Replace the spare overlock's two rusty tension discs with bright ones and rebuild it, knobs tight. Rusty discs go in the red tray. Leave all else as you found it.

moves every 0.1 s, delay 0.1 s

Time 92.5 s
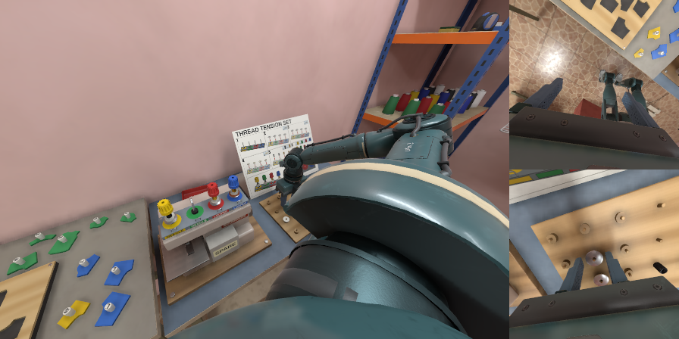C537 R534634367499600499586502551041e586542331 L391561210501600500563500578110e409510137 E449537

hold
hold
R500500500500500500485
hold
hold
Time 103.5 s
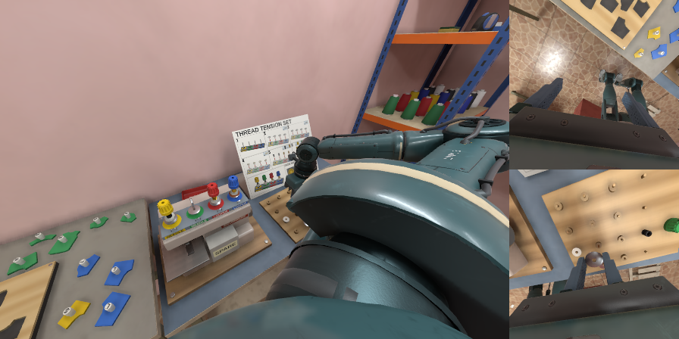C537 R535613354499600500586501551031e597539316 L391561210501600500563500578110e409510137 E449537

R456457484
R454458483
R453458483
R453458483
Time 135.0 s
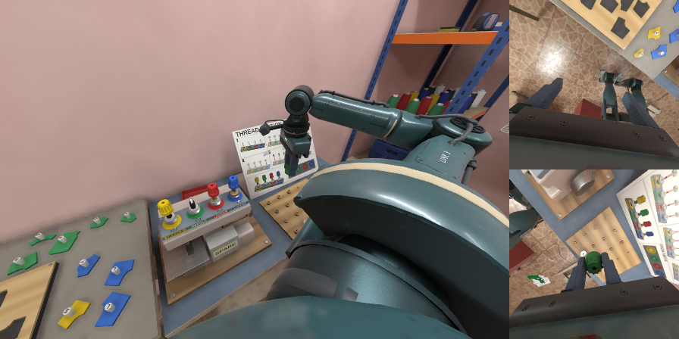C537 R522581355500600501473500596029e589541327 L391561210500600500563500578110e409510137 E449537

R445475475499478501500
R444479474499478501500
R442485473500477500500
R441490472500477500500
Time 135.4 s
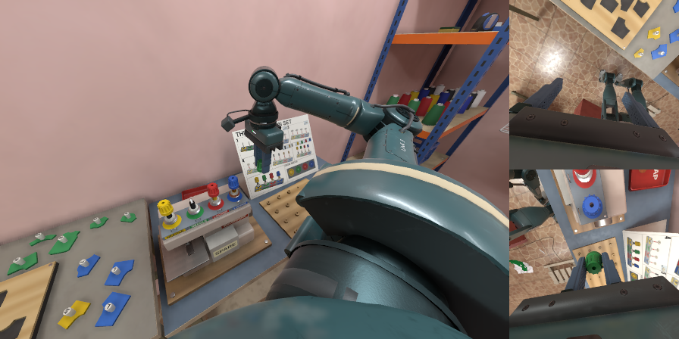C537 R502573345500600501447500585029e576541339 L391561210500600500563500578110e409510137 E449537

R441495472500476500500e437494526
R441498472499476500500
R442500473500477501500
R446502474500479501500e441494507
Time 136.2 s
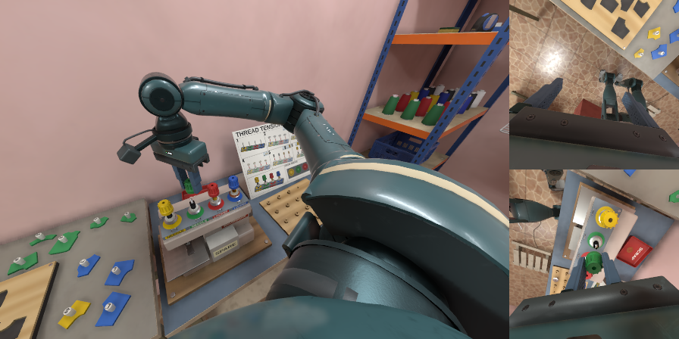C537 R460576326501600501409501541029e526538353 L391562210500600500563500578110e409510137 E449537

R498512499
hold
hold
hold
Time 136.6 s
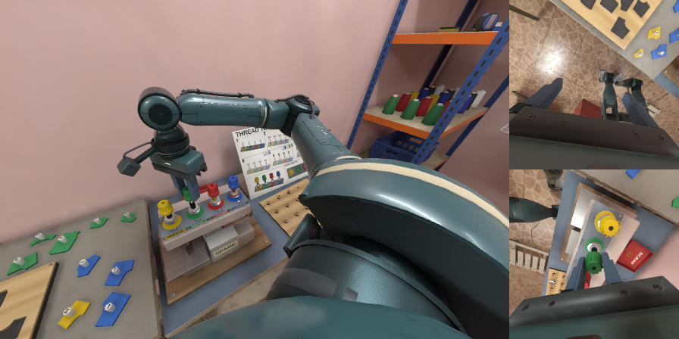C537 R459579325501600501408500540029e526539353 L391562210501600500563500578110e409510137 E449537

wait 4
R500502500500500501500
R499503501501500502500
R499505501
R500507500
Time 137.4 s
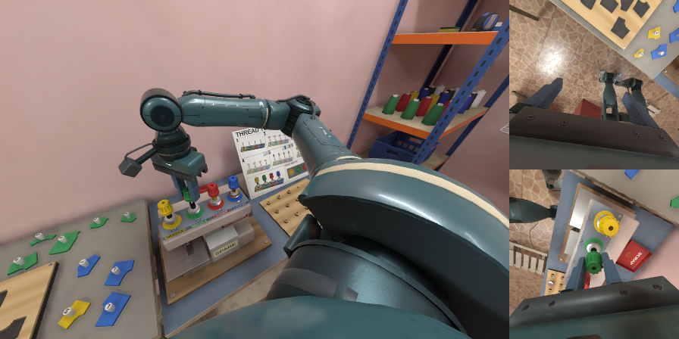C537 R459580325499600502408498540029e527540353 L391562210501600500563500578110e409510137 E449537

R501507500499500499500
R500507500499504498500
R500504500499522499500
R500501500500542499500
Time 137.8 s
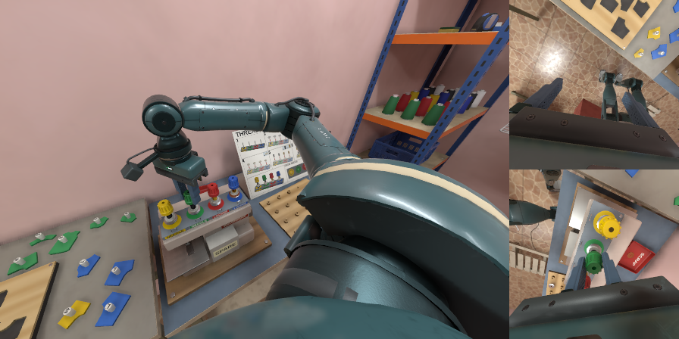C537 R459582325500600501414500551029e527541353 L391562210501600500563500578110e409510137 E449537

R500501500500553500500
R500501500500555500500e502495500
R500501500500555500500
R500501500500554500500
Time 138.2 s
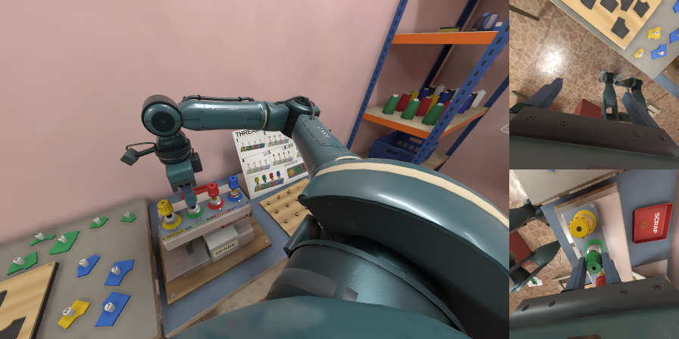C537 R459582325500600500475500597029e527539353 L391561210501600500563500578110e409510137 E449537

R500501500500554500500
R500501500501555500500
R500501500501555500500
R500501500501555500500e501496500
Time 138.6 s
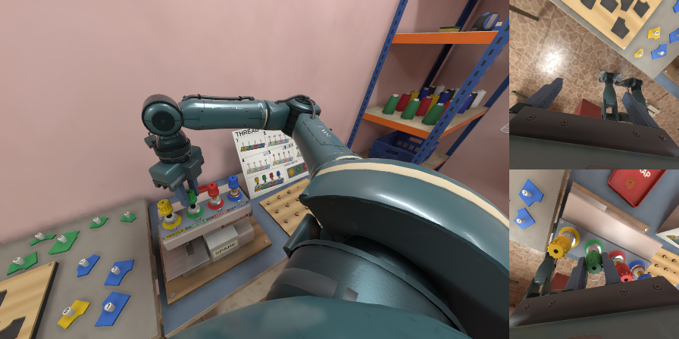C537 R459582325500600500543500590029e527539353 L391561210501600500563500578110e409510137 E449537

R500501500501555501500
R500501500501555500500
R500500500500555500500
R500500500500555500500
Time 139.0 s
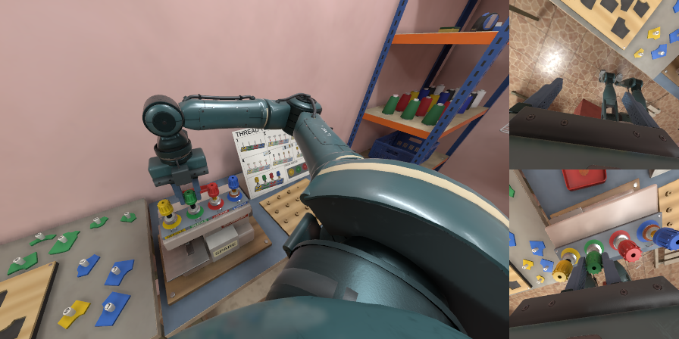C537 R459582325500600500595500532029e527538353 L391561210500600500563500578110e409510137 E449537

R500500500501555500500e501495500
R500500500501555500500
R500500500501555500500
R500500500500551501500
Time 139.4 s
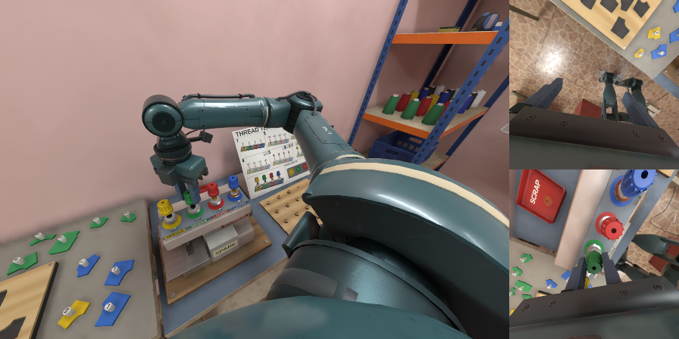C537 R459582325500600501584500446029e527537353 L391561210501600500563500578110e409510137 E449537

R500500500500533501500
hold
hold
hold
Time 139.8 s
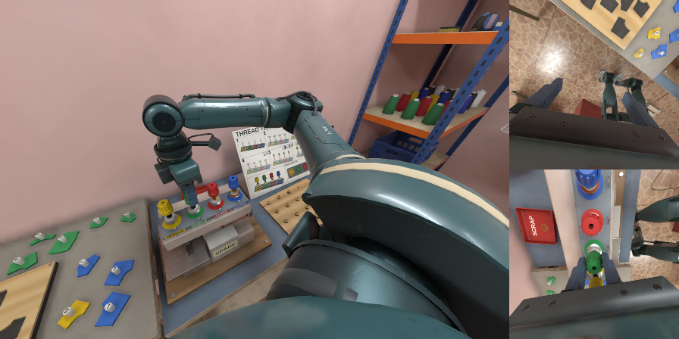C537 R459582325500600500565500424029e527537353 L391561210501600500563500578110e409510137 E449537

R500500500500500500510
R500500500500500500509
hold
hold
R500500500500488500500
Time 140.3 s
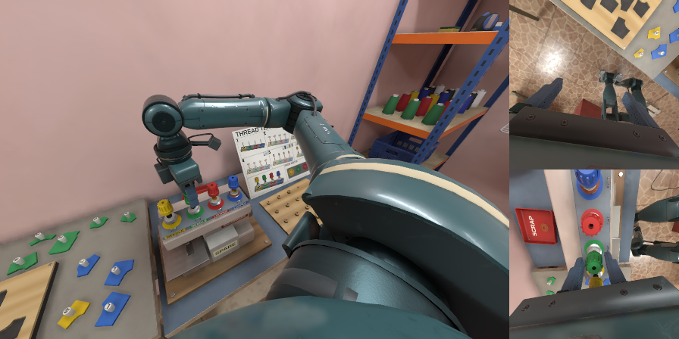C537 R459582325500600500565500424038e527537353 L391561210501600500563500578110e409510137 E449537

R500500500500466500500e501497500
R500500500500450500500
R500500500500444500500
R500500500500443500500
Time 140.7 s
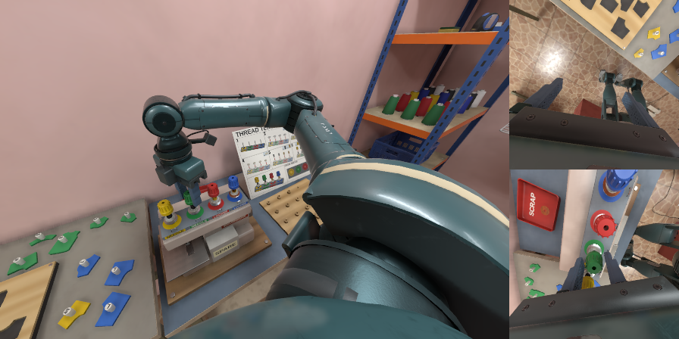C537 R459582325500600500590500456038e528537353 L391561210500600500563500578110e409510137 E449537

R500500500500443500500
R500500500500443500500
R500500500500444499500e499499500
R500500500500443499500
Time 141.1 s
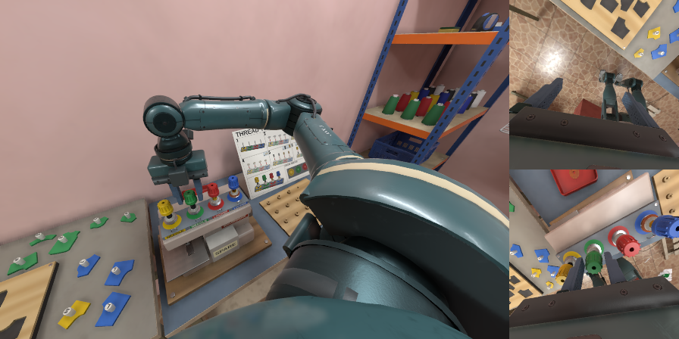C537 R459582325499600500589500546038e527538353 L391562210501600500563500578110e409510137 E449537

R500500500500443500500
R500500500499444500500
R500500500500444499500
R500500500500443499500
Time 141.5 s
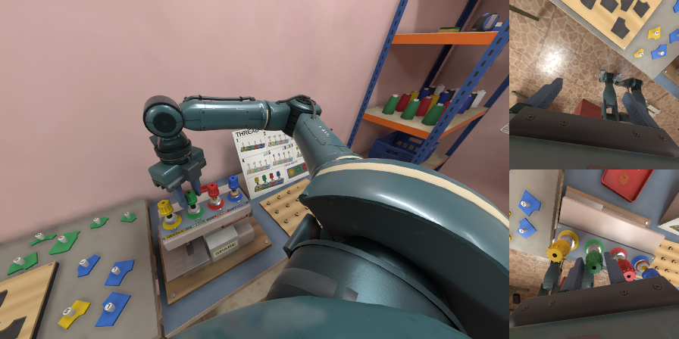C537 R459582325500600500527500596038e527540353 L391562210501600500563500578110e409510137 E449537

R500500500500443500500e500501500
R500500500499444500500
R500500500500443500500
R500500500500443500500e500501500
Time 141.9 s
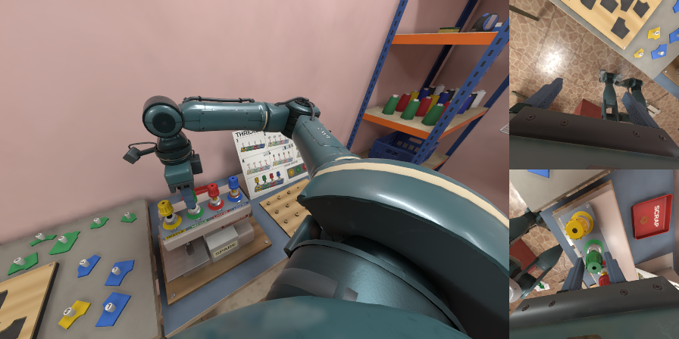C537 R459583325500600500457500590038e527541353 L391562210500600500563500578110e409511137 E449537

R500500500500444500500
R500500500500444499500
R500500500500444499500
R500500500500443500500e501500500
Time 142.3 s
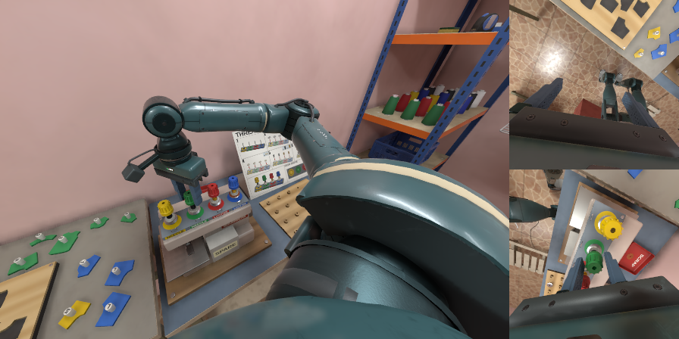C537 R459583325501600501402501519038e526542353 L391562210501600500563500578110e409511137 E449537

R500500500499444500500
R500500500500443500500
R500500500500443500500
R500500500500443500500
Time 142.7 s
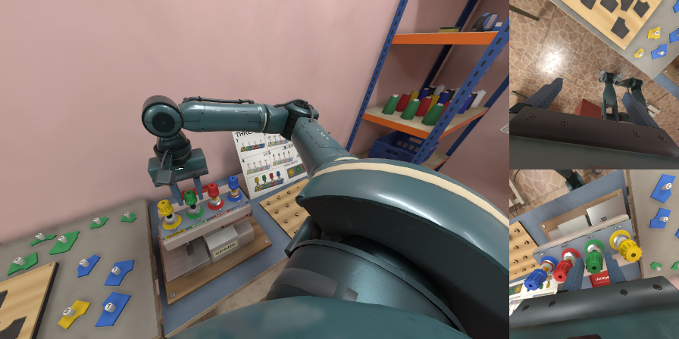C537 R459583325500600501419501441038e526542353 L391562210501600500563500578110e409510137 E449537

R500500500500444500500e499500500
R500500500500444500500
R500500500499444500500
R500500500499456499500
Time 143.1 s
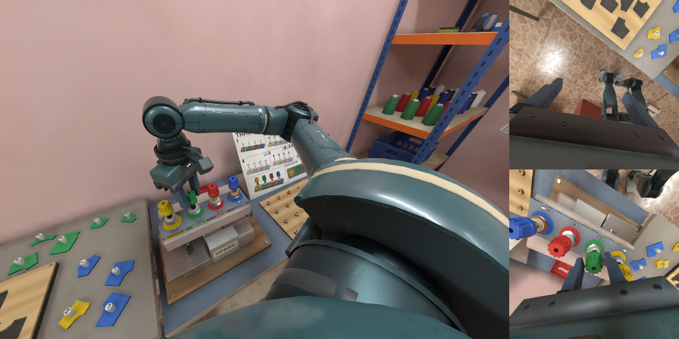C537 R459583325500600501488501401038e526543353 L391562210500600500563500578110e409511137 E449537

R500500500500478500500
R500500500
hold
hold
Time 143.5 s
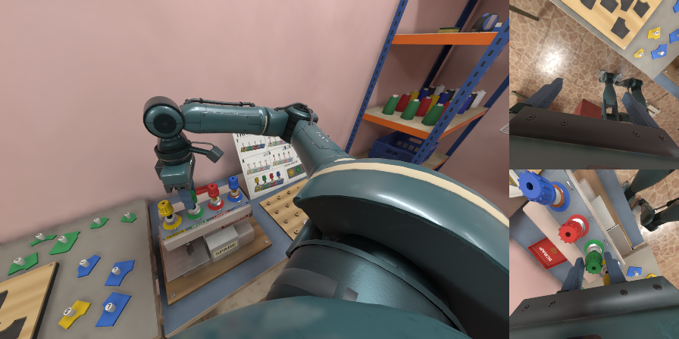C537 R459583325499600501518501402038e526544353 L391562210501600500563500578110e409511137 E449537

R500500500500500500462
hold
hold
R500500500
hold
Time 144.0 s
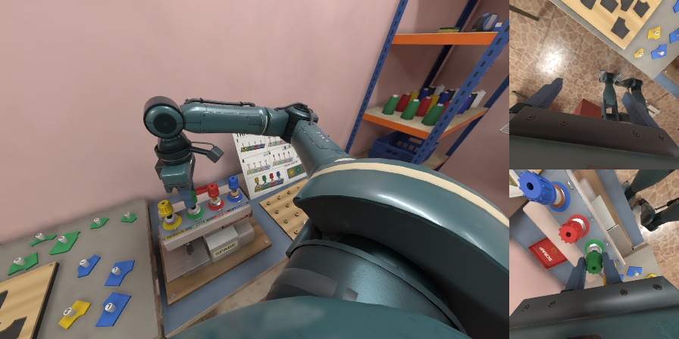C537 R459583325499600501518501402029e526544353 L391562210501600500563500578110e409511137 E449537

hold
R500500500500512500500
R500500500500534500500e499496501
R500500500500551500500
R500500500500556500500
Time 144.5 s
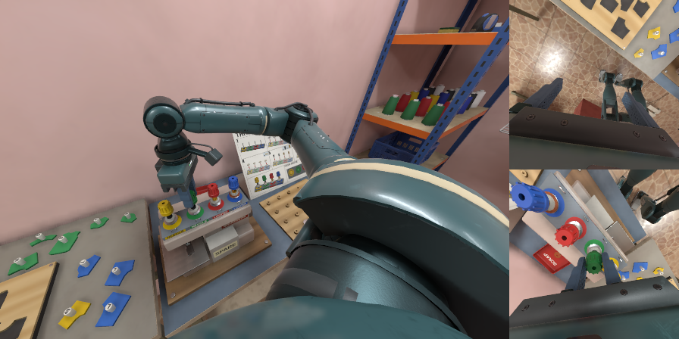C537 R459583325500600501486501401029e526543353 L391562210501600500563500578110e409511137 E449537

R500500500500556500500
R500500500500556500500e500496500 Le500501500
R500500500500557500500
R500500500501557500500
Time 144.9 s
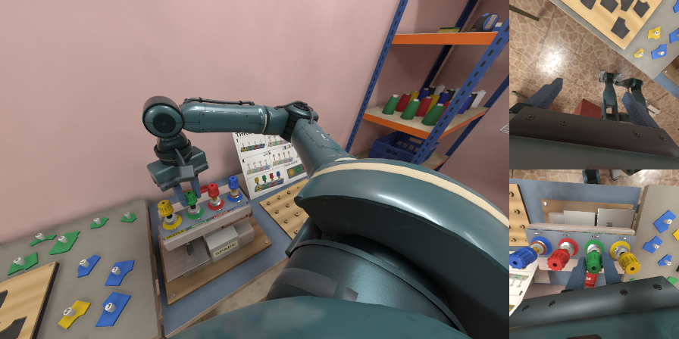C537 R459582325500600501418500442029e526542353 L391562210500600500563500578110e409511137 E449537

R500500500501557500500
R500500500500557500500e501497500
R500500500500556500500
R500500500500557500500
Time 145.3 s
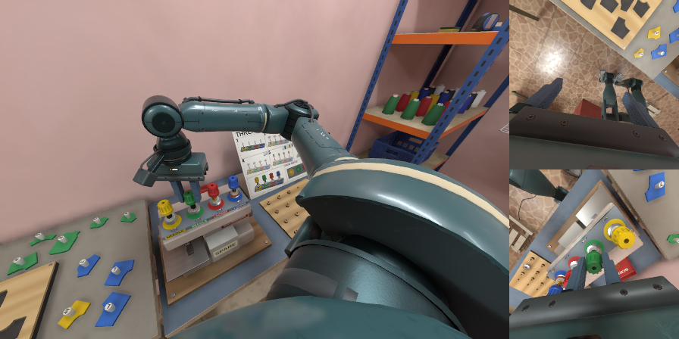C537 R459582325500600500402500521029e526541353 L391562210501600500563500578110e409510137 E449537

R500500500500557500500
R500500500501557500500e501495500
R500500500501557500500
R500500500500557500500
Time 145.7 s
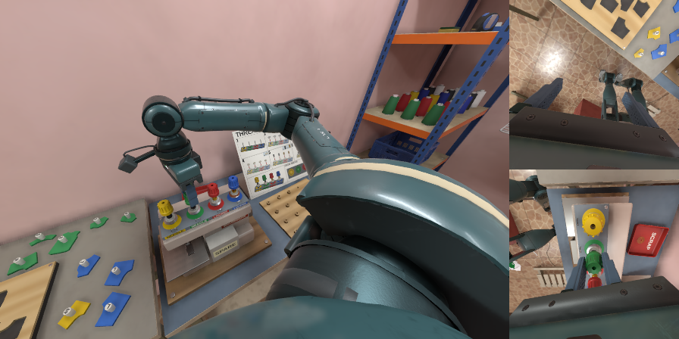C537 R459582325501600500449500586029e527540353 L391562210501600500563500578110e409511137 E449537

R500500500500556501500
R500500500501556500500
R500500500501556500500e501496500
R500500500501557500500
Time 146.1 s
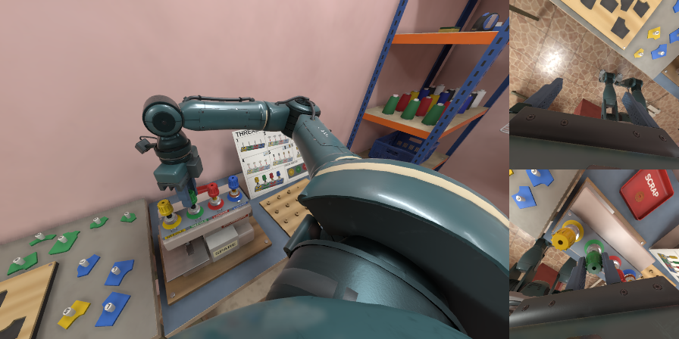C537 R459582325500600500528500596029e527539353 L391561210501600500563500578110e409510137 E449537

R500500500501557500500
R500500500501556500500
R500500500501556500500e501496500
R500500500501557500500
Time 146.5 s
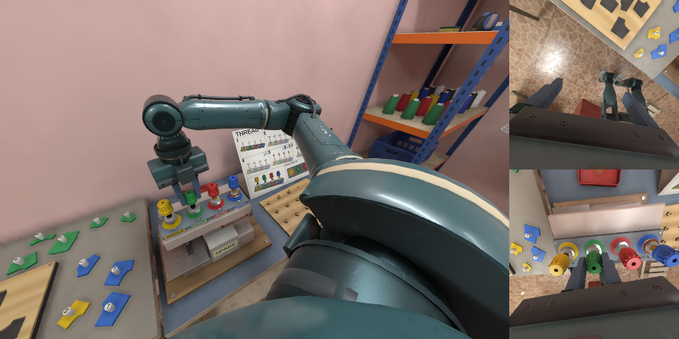C537 R459582325500600500589500545029e527538353 L391561210501600500563500578110e409510137 E449537

R500500500501557500500
R500500500500557500500
R500500500500557500500e502494500
R500500500501557500500
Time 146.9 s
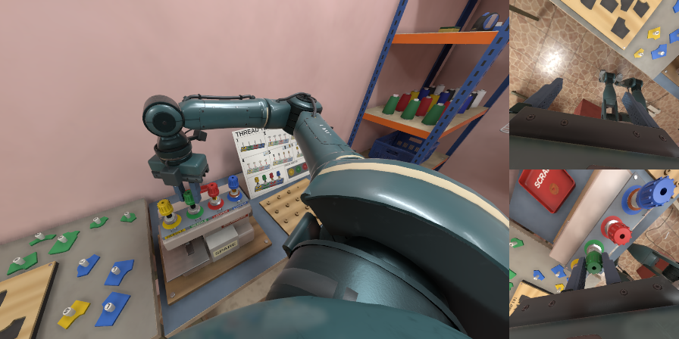C537 R459582325500600500594500465028e528537353 L391561210501600500563500578110e409510137 E449537

R500500500501544500500
R500500500500522500500
hold
hold
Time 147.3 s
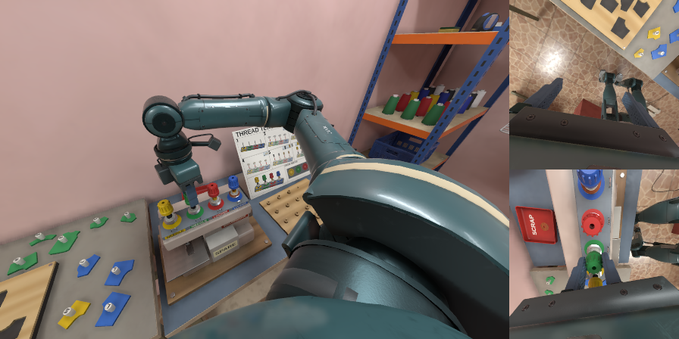C537 R459583325500600501565500424028e527536353 L391562210501600500563500578110e409510137 E449537

R500500500500500500510
R500500500500500500509
hold
hold
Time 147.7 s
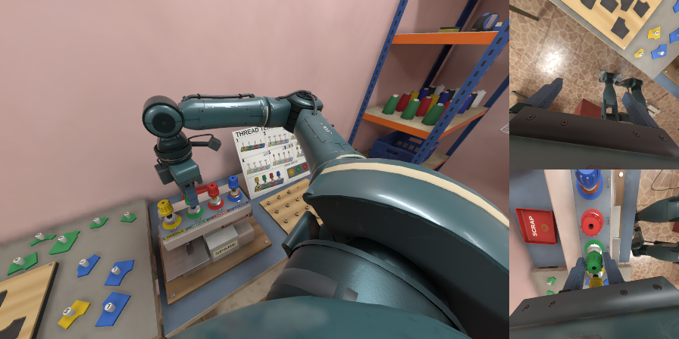C537 R459583325500600501565500424037e527536353 L391561210501600500563500578110e409510137 E449537

R500500500500496500500
R500500500500477500500
R500500500500457500500
R500500500500446500500
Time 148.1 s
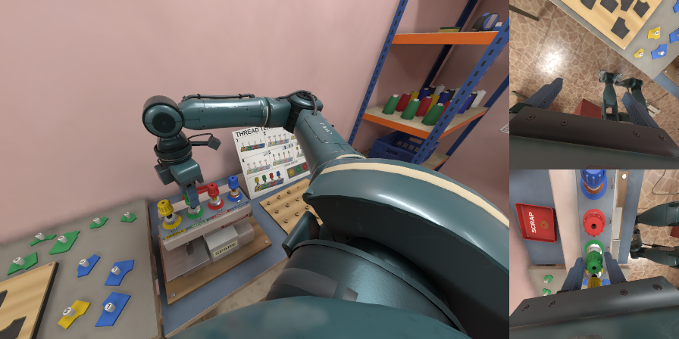C537 R459583325500600501580500440037e527537353 L391561210501600500563500578110e409510137 E449537

R500500500500443500500
R500500500500443500500e501499500
R500500500499444500500
R500500500500444500500
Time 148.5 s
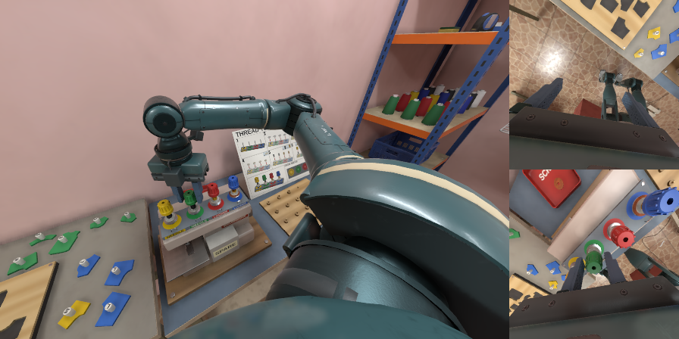C537 R459583325499600501599501517037e528538353 L391561210501600500563500578110e409510137 E449537

R500500500500443499500
R500499500500443499500
R500500500500444500500
R500501500500444500500e500501500
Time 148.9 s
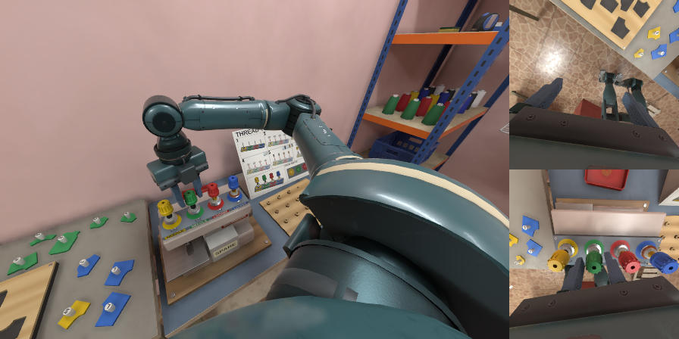C537 R459582325500600500555500584037e527540353 L391562210501600500563500578110e409511137 E449537

R500500500500443500500
R500500500500443499500
R500500500500444499500
R500500500500444500500e501499500
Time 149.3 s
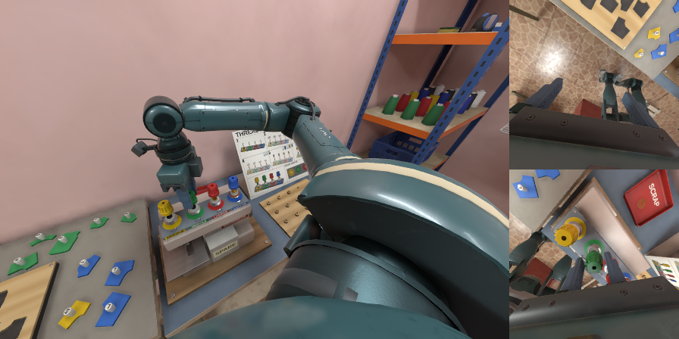C537 R459583325500600500475500597037e527541353 L391562210501600500563500578110e409511137 E449537

R500500500499444500500
R500500500500443500500
R500500500500443500500
R500500500500443500500
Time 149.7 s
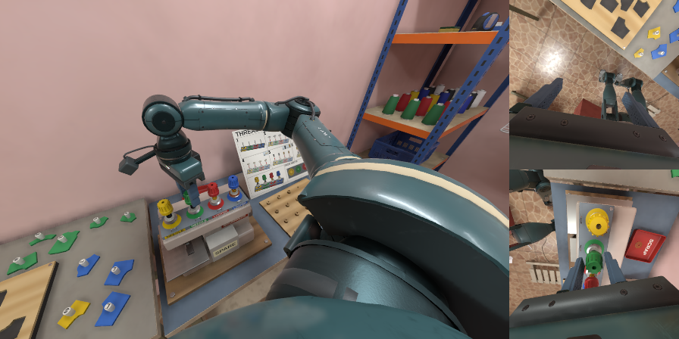C537 R459582325500600501412500548037e527541353 L391561210501600500563500578110e409510137 E449537

R500500500500444499500
R500500500500444499500e499499500
R500500500500444500500
R500500500500443500500
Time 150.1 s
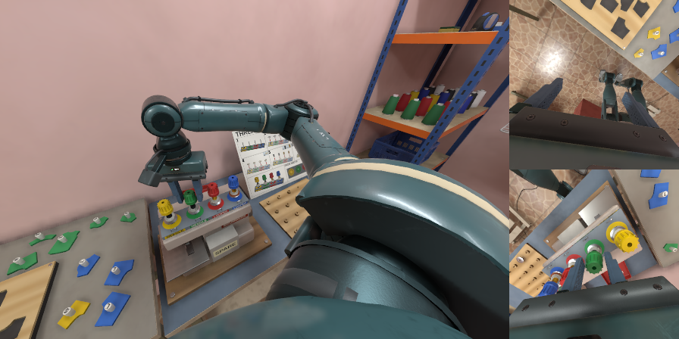C537 R459582325501600501405501469037e526541353 L391561210500600500563500578110e409510137 E449537

R500500500500443500500
R499500500499443500500
R500500500499444500500e501501501
R500500500500444500500
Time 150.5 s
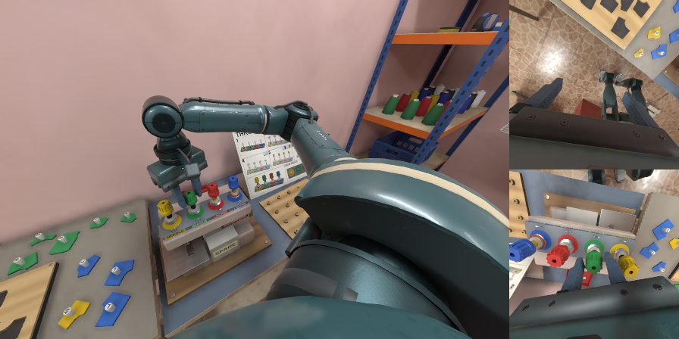C537 R459583325500600501449501414037e526543353 L391562210501600500563500578110e409511137 E449537

R500500500500447500500
R500500500500466500500
R500500500500487500500
hold
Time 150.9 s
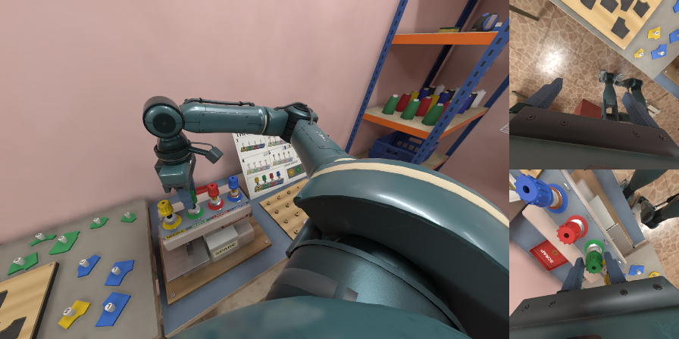C537 R459583325500600501518501402037e526544353 L391562210501600500563500578110e409511137 E449537

hold
R500500500500500500462
hold
hold
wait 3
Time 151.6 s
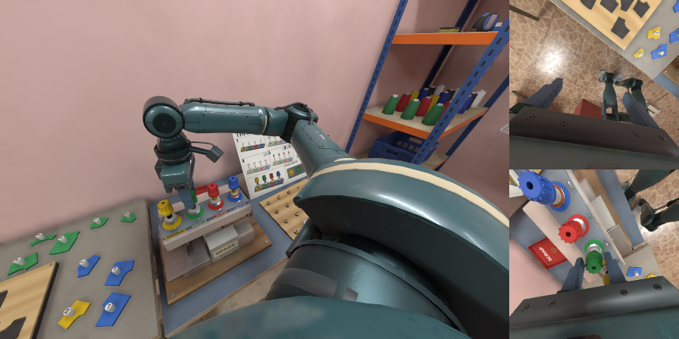C537 R459583325500600501518501402033e526544353 L391562210501600500563500578110e409511137 E449537

hold
hold
R500500500500504500500
R500500500500523500500e500497501
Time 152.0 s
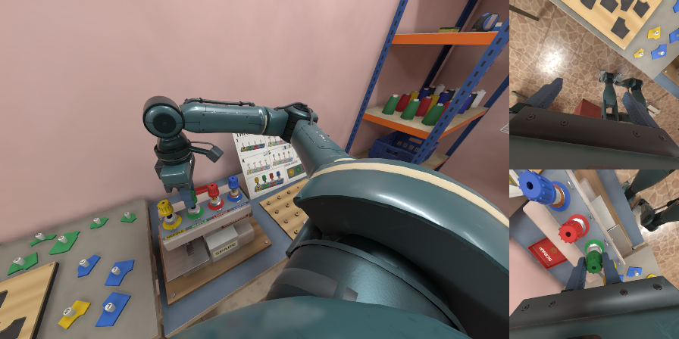C537 R459583325500600501516501401028e526544353 L391562210501600500563500578110e409511137 E449537

R500500500500544500500
R500500500500554500500
R500500500500556500500e499498500
R500500500500557500500
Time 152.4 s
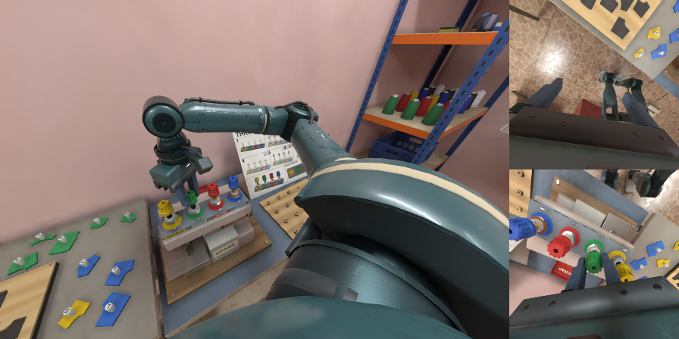C537 R459583325500600501448501414028e526543353 L391562210500600500563500578110e409511137 E449537

R500500500500557500500
R500500500501557500500e501496499
R500500500501557500500
R500500500501557500500
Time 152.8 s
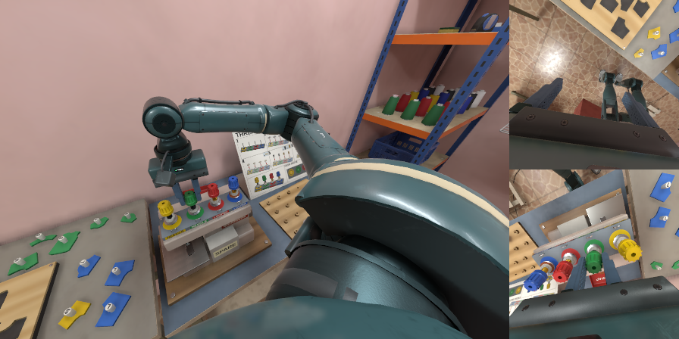C537 R459583325500600501402500480028e526542353 L391562210501600500563500578110e409511137 E449537

R500500500500557500500
R500500500500556500500e501498500
R500500500500557500500
R500500500500557500500
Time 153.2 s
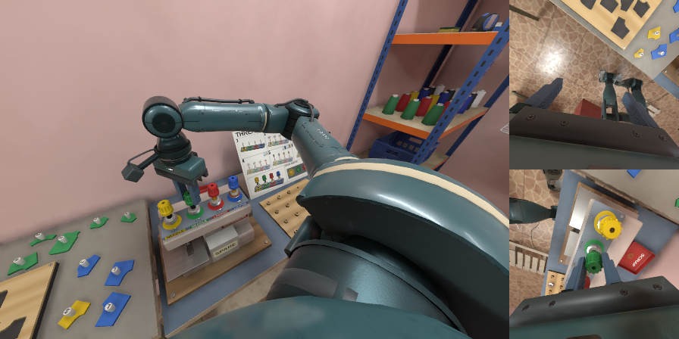C537 R459583325500600500419500559028e526541353 L391562210501600500563500578110e409511137 E449537

R500500500501556500500e501495500
R500500500501556500500
R500500500501557500500
R500500500501557501500
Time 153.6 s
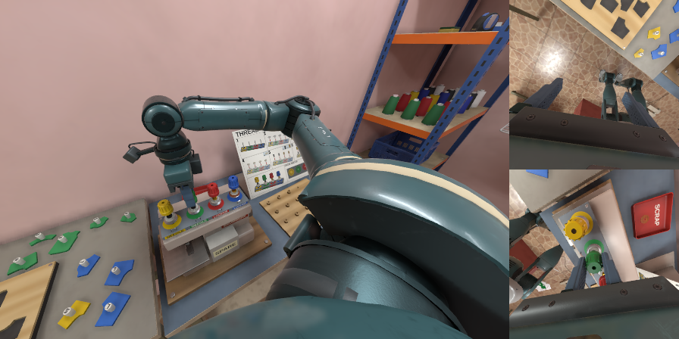C537 R459583325501600500488500599028e527540353 L391561210501600500563500578110e409510137 E449537

R500500500501557501500
R500500500501557500500e501496500
R500500500500557500500
R500500500501556500500
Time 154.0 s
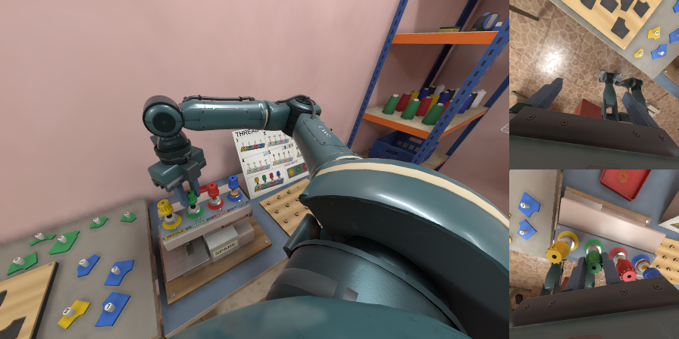C537 R459582325500600500564500577028e527539353 L391561210501600500563500578110e409510137 E449537

R500500500501557500500
R500500500501557500500
R500500500500557500500e502494500
R500500500500556500500
